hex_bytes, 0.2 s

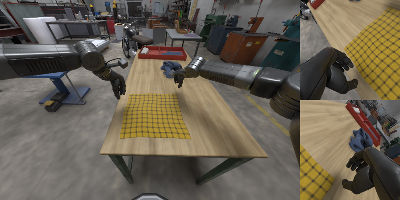R 186 366 566, 7 98 18, -19 -16 97, 31, tips 15 24 124, 21 70 125, 4 70 126, -12 70 122, -27 72 109. L -148 318 393, 5 98 -18, -19 -17 -97, 31, tips 15 -24 124, 21 -70 125, 4 -70 126, -12 -70 122, -28 -73 109. Base. Camera 1270, 0 67 74, 100 0 0

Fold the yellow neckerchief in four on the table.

85178985D8E88AE8E1ACF800800800800800800800800800800800800800800800800800800800800800ADD800800800800800800800800800800800800800800800800800800
